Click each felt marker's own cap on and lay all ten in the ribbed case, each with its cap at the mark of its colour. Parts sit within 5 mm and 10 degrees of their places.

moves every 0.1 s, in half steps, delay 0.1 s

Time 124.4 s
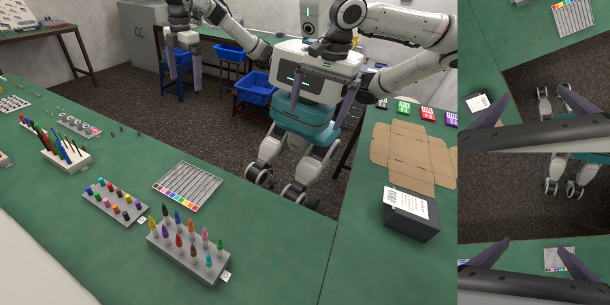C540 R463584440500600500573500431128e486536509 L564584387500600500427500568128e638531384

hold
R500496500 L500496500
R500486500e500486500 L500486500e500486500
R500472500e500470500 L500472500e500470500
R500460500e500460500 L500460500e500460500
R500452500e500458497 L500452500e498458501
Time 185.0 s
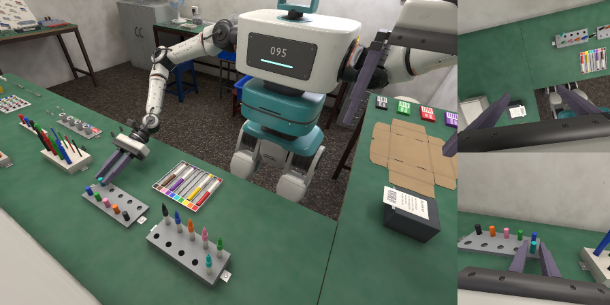C540 R396642372452534420414500552029e434579490 L567549318500600500418500557128e635508340

R501500502500500500471
hold
hold
hold
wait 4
R502470499
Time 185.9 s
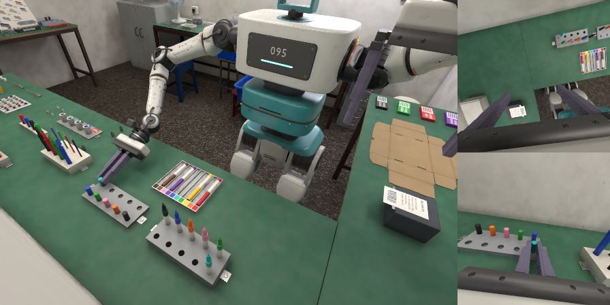C540 R396642372452534420414500552014e434579490 L567549318500600500418500557128e635508340

R506442495
R528436477
R555444457
R573456444e490510463
R581466438
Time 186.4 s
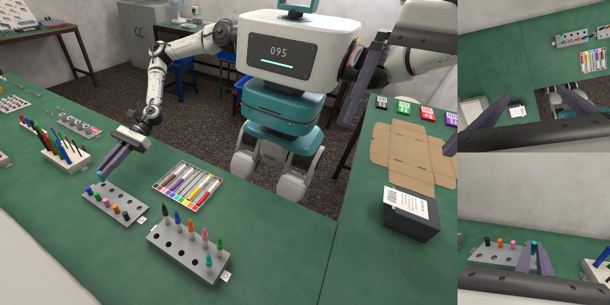C540 R403629368451534420414500552014e432574490 L567549319500600500418500557128e635508340

R583472437
R584474439
R584474439
R583472437
R583472437
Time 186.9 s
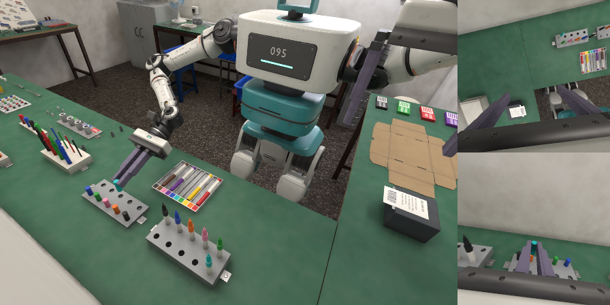C540 R425621351451534420414500552014e431583474 L567549319500600500418500557128e635508340

R584472439
R583472437
R583474437
R584474439
R582474440
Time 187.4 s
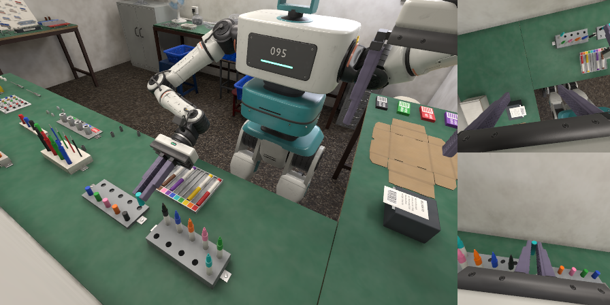C540 R448613333451534420414500552014e438593449 L567549318500600500418500557128e635508340

R583476437
R584480436
R586486437
R586492437
R584498439
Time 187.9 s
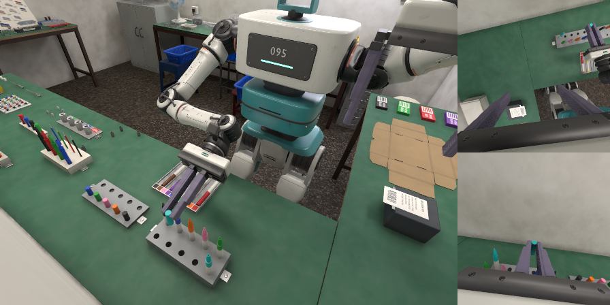C540 R472608316451534420415500552014e454597424 L567549318500600500418500557128e635508340

R581502441
R566504452
R548502465
R526502481
hold
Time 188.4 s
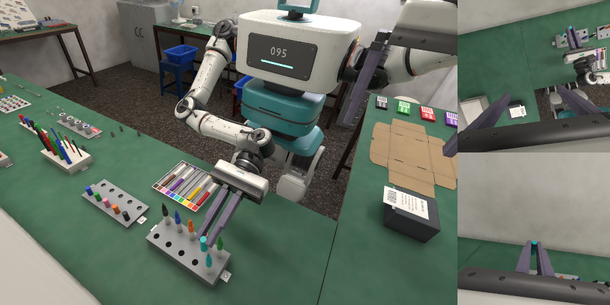C540 R491608302451534420415500552014e472595409 L567549318500600500418500557128e635508340

hold
hold
R500516500
R500534500
R500540500
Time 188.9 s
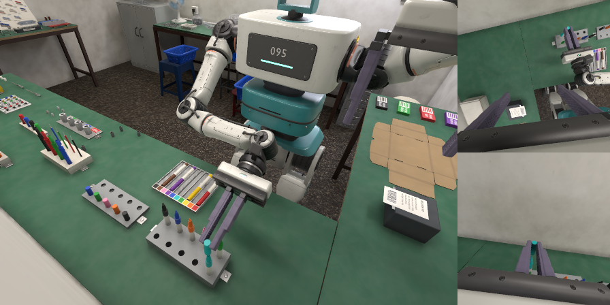C540 R492609301452534420414500552014e473595409 L567549319500600500418500557128e635508340

R498538501
R500540503502500499500
R500542503505500496500
R501540504506500495500
R499554508512500493500
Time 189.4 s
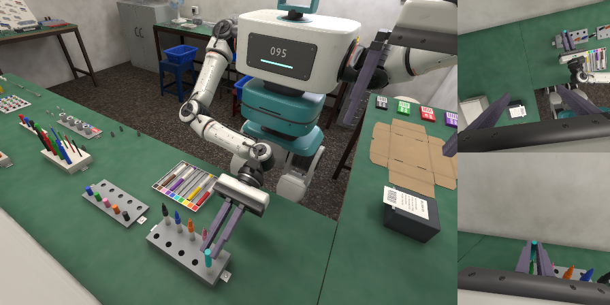C540 R492618301452534419414501551014e474598411 L567549319500600500418500557128e635508340

R498554507
hold
R496550505
R496550505515502494500
hold
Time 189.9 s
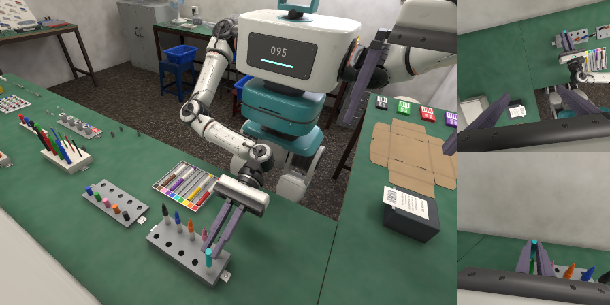C540 R492619301452534419414501551014e474599411 L568549319500600500418500557128e635508340

hold
R497516502506500498500
R497482500501500502500
R498438497
R498394497
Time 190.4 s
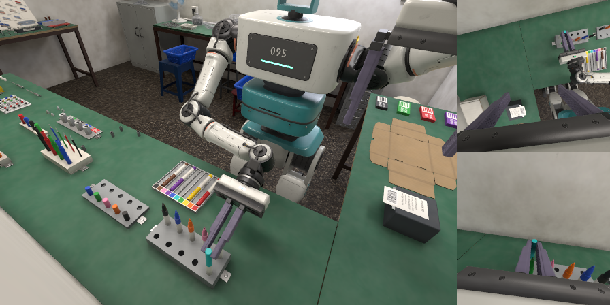C540 R492619301452535420414500552014e474599411 L567550318500600500417500556128e635508340

R498386501e485454473
R498394504502500499500
R492412516513500491500
R486434532524500485500
R484460542530500483500
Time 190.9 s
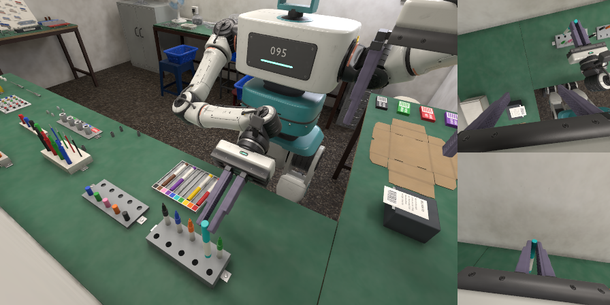C540 R491592303453540421414500551014e470588404 L567549318500600500418500557128e635507340

R482482543531502482500
R481496541533502481500
R482504543533500481500
R481510546533500481500
R480516547533502481500
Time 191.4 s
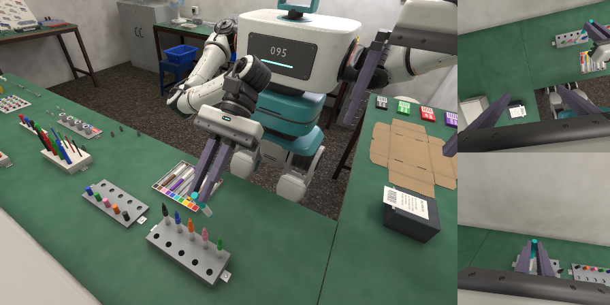C540 R487586315463569437414500551014e468581402 L567549318500600500418500557128e635507340

R478522548533500481500
R476528552533500481500e462472508
R474538556533502481500e441462518
R472548560533500481500e445474526
R473562565532500479500e448488533
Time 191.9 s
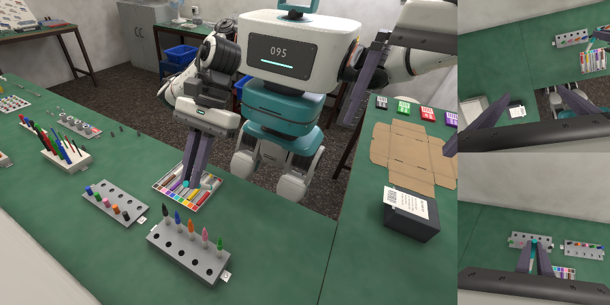C540 R480593329477590463414500552014e460575404 L567549318500600500418500557128e635508340

R473572565532500479500e446494542
R471580566531500482500e447494546
R472582567528500484500e449494549
R474582566527500483500e454490549
R473582565527500483500e459486545
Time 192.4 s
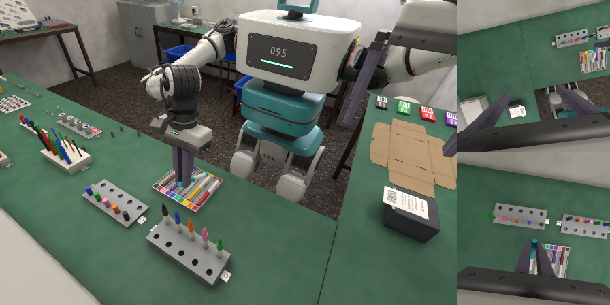C540 R473613347494599490414499552014e445573416 L567549318500600500418500557128e635508340

R472582563525500484500e470498540
R473578562525500484500e482514533
R481564551521500487500
R484546536514500492500
R491524519509500496500
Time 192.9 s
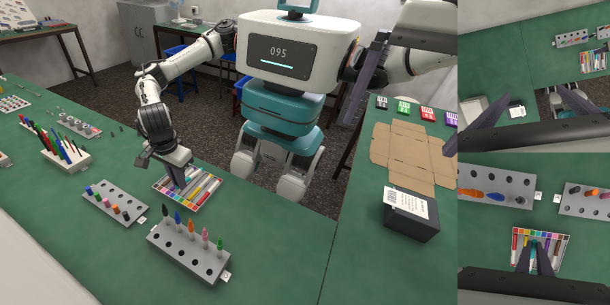C540 R466634363509599514414500552014e438574426 L567549318500600500418500557128e635508340

R498508507
hold
hold
R500514500503500498500
R500530500506500495500
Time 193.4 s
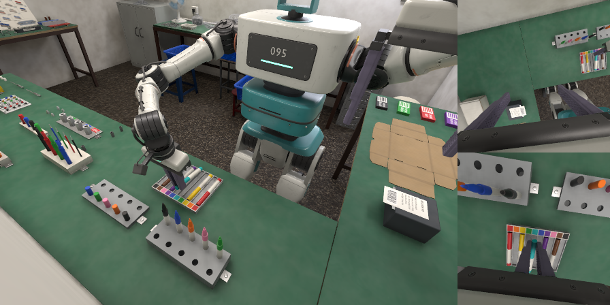C540 R465637366511598518414500552014e438576426 L567549319500600500418500557128e635508340

R502536503508500494500
R504530505508500497500
R503522508506500498500
R505512506502498499510
R502504503500500500507
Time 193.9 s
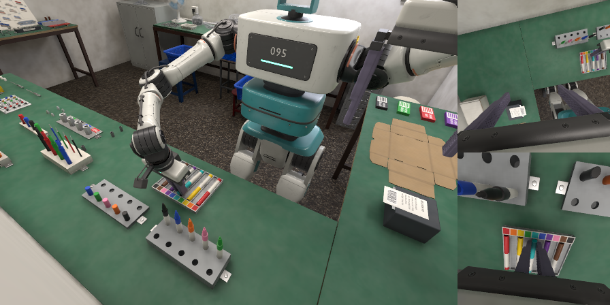C540 R465645367514596524414500552014e441579424 L567549318500600500418500557128e635508340

R501502502500500500500
R500502500
hold
hold
hold
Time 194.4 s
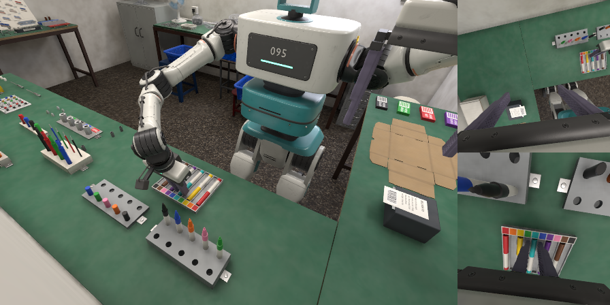C540 R465646367515596525414500551021e441579425 L567549319500600500418500557128e635508340

hold
R499478498492500506500
R496458498481500511508
R490456493472500516500
R482466489469500518500
R474478482469500518500
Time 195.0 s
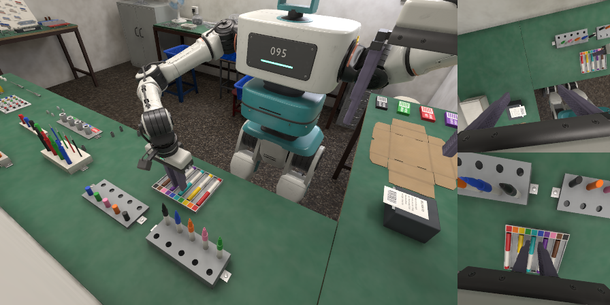C540 R464638366505600509414500551021e437577430 L567549319500600500418500557128e635508340

R469488478467500519500
R466496478467500519500
R465500479467502519500
R465500476468502521500
R464502474468500521500
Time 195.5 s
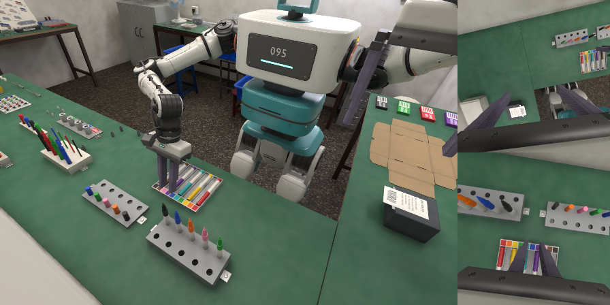C540 R455636360486596477415500552029e431577442 L567549319500600500418500557128e635508340

R462500476467500519500
R463500477467500519500
R465500476467500519500
R467500475465500520500
R465498476467500522500
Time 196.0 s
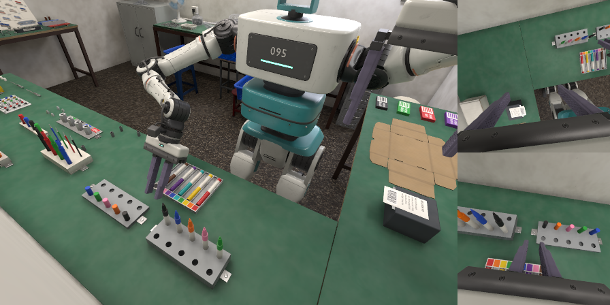C540 R445636353470581449415500552029e430579453 L567549318500600500418500557128e635508340

R463498477467500522500
R464498474465500520500
R464498474467500519500
R463498477467500519500
R466498478468500521500
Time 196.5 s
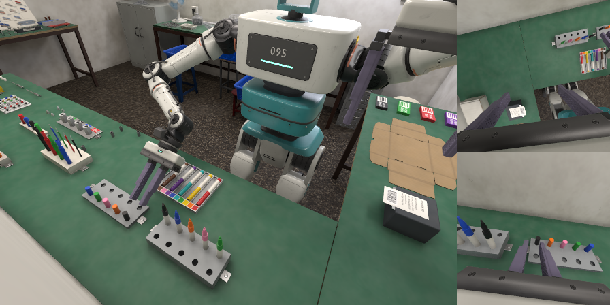C540 R435635347456554428415500552029e432585461 L567549318500600500418500557128e635508340

R473498483473500517500
R481498487479500513500
R490498493
R496498498497500502500
hold
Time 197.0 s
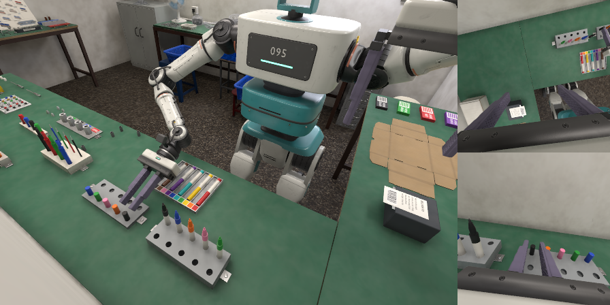C540 R430635343451535420414500552029e435591464 L567549318500600500418500557128e635508340

hold
R496514491
R490526483
R491530484
R493528490
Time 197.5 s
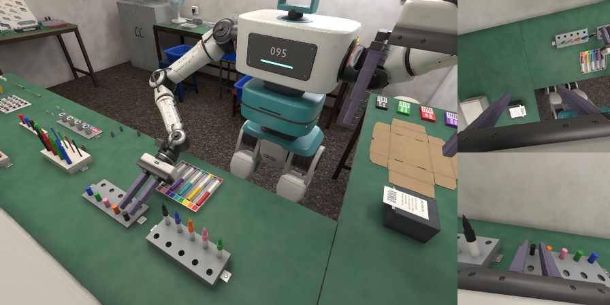C540 R428639341451534420414500552029e436593463 L567549318500600500418500557128e635508340

R498518497
hold
hold
R500498500500500500471
hold
hold
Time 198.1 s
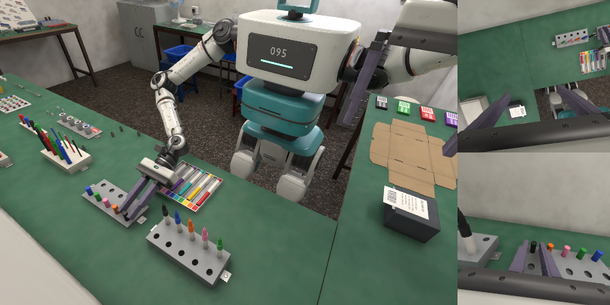C540 R428642340451534420414500552029e438594461 L567549318500600500418500557128e635508340

hold
hold
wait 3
R500476500
R502450499
R515432497
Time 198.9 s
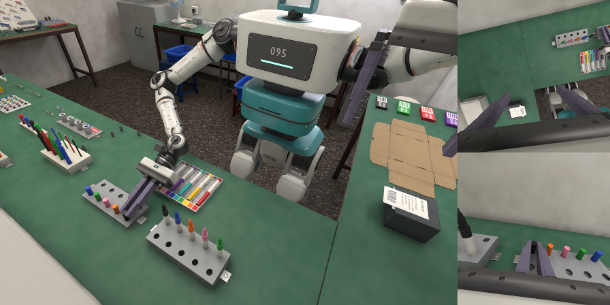C540 R428640340451534420414500552014e437594462 L567549318500600500418500557128e635508340

R534424492
R550426491
R562432487
R568436485
R568438485e508498450
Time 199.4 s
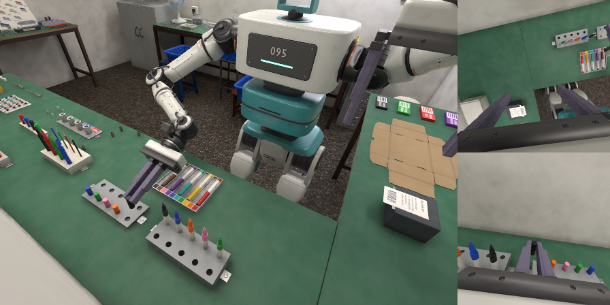C540 R438620338451535420414500552014e435590458 L567549319500600500418500557128e635508340

R571444485
R571458485
R561478488
R547496490
R526502495
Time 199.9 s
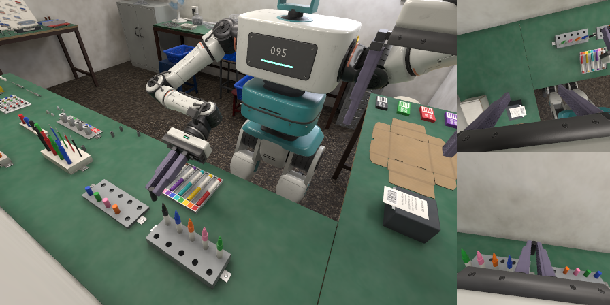C540 R457608334451535420415500552014e439592443 L567549318500600500418500557128e635507340

hold
hold
R500516500
R500532500
R500538500
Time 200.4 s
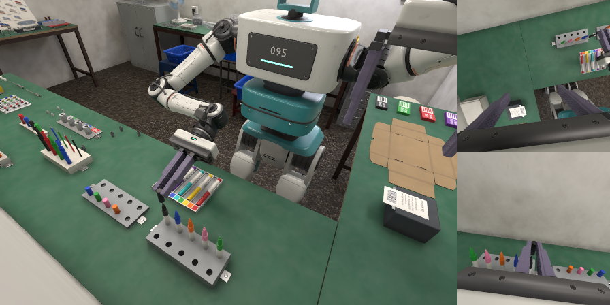C540 R460609334451535420414500552014e441593441 L567549319500600500418500557128e635507340

R500538500
R501538502502500499500
R501538502503500498500
R500538503505500496500
R499548506511500495500
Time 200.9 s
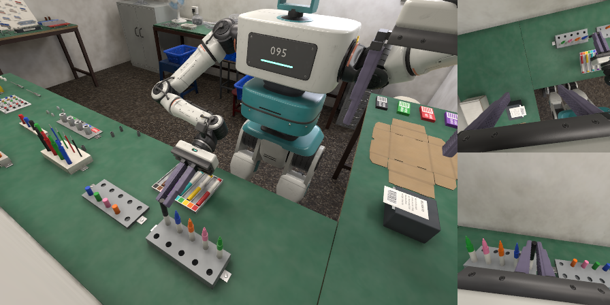C540 R460618333451534420415500552014e443596444 L567549319500600500418500557128e635507340

R498550507
R499548506514500492500
R500548507514500492500
hold
R500542507
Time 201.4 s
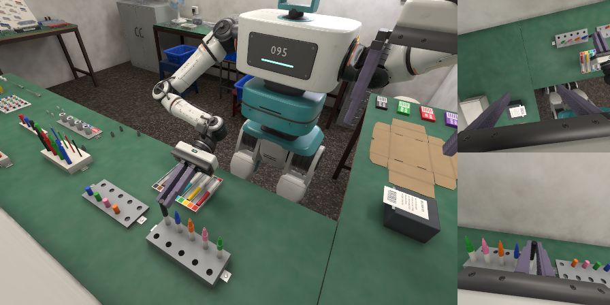C540 R460619333451534419414501552014e443597444 L568549319500600500418500557128e635508340

R500518503509500496500
R501486502504500499500
R500444500500500500500
R500402500500500500500
R498400507508500497500
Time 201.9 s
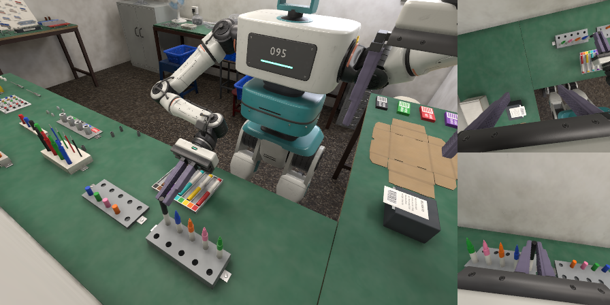C540 R460614334452534419414500552014e442595443 L567550318500600500417500556128e635508340

R494414512516500491500
R490446520524502485500
R489476525530502483500
R490498527531500482500
R488510528530500480500
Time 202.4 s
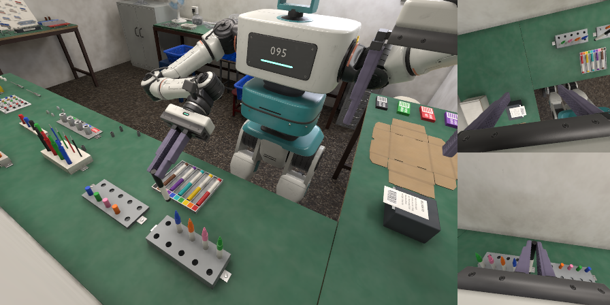C540 R459595338456552427415500552014e437584436 L567549319500600500418500557128e635507340

R490516530530500480500
R490518530533500481500
R488524531533500481500
R486528532533500481500
R486534535531500482500e491484504
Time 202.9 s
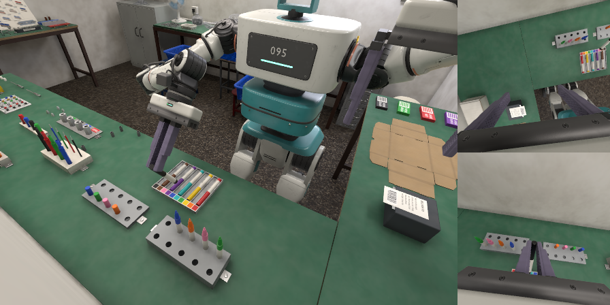C540 R456599346468579447414500552014e435579435 L567549318500600500418500557128e635507340

R486536538531500482500e486476508
R485542541533500481500e484474512
R484548542532500479500e485476516
R483556545530500480500e490490517
R481560546531500482500e497504512
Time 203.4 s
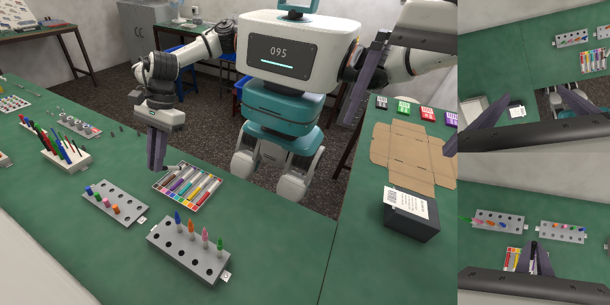C540 R452610357484595474414500551014e432573438 L567549318500600500418500557128e635508340

R482566550531500482500e497502510
R481568551531500482500e494496512
R479570550531500482500e499502508
R481566549529500482500
R485554541524500485500
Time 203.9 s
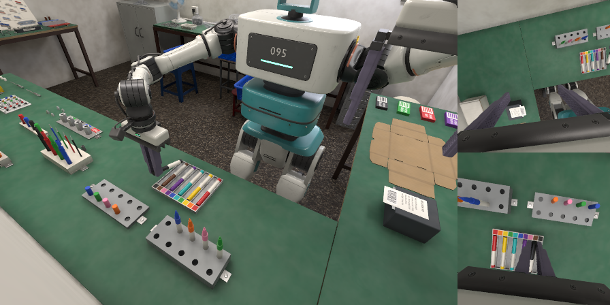C540 R446628370502600504414500551014e431573441 L567549319500600500418500557128e635508340

R490540530518500491500
R495522514509500496500
R498506504
hold
hold
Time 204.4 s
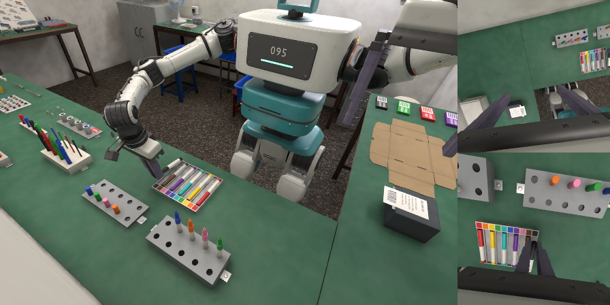C540 R444637377511598517414500551014e432576440 L567549318500600500418500557128e635507340

R500520503503500500500
R501538504506500498500
R506536508505500496500
R506522508502500499510
R503510508500500500507
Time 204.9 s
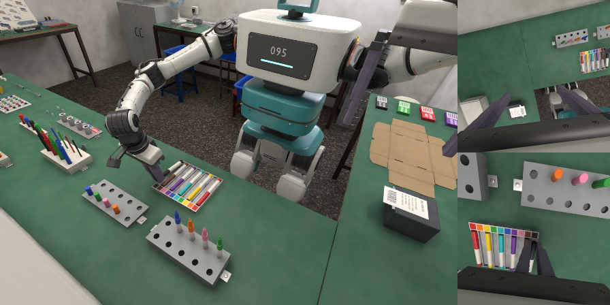C540 R444643378512597520414500552014e433578439 L567549318500600500418500557128e635507340

hold
hold
hold
hold
hold
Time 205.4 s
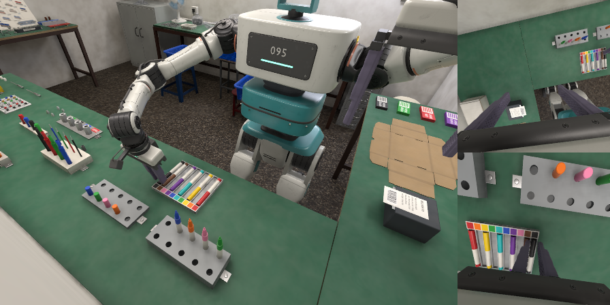C540 R445644379512597520414500552021e433578440 L567549318500600500418500557128e635507340

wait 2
R499480498492500506500
R498460497481500511508
R493458490473500515500
R488466484470500517500
R482478479470500520500
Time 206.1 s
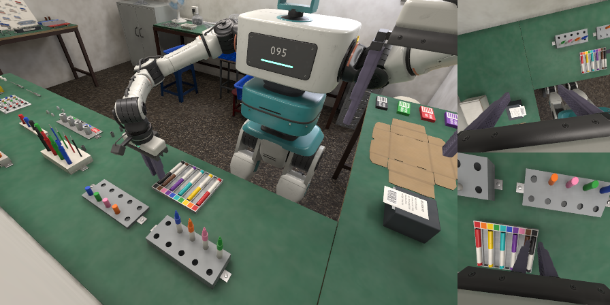C540 R444638378505600508414500551021e430576447 L567549319500600500418500557128e635507340

R479488475469500518500
R477496472469500518500
R476500471469500518500
R476502471467500519500
R476502471467500519500
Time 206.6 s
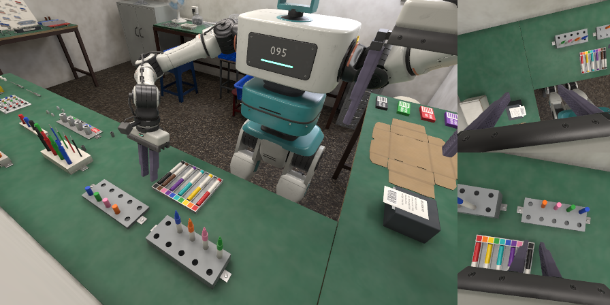C540 R438634371487597478414500551029e428576458 L567549319500600500418500557128e635507340

R475502469467500519500
R475502469467500519500
R476502471467500519500
R476500471467500519500
R476500471468500521500
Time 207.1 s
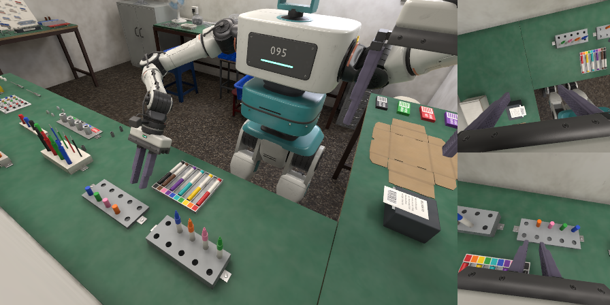C540 R431635362470581450414500551029e429579468 L567549318500600500418500557128e635507340

R476500471468502521500
R475500469467502519500
R475500469467500519500
R474500472468500521500
R477500472470500520500
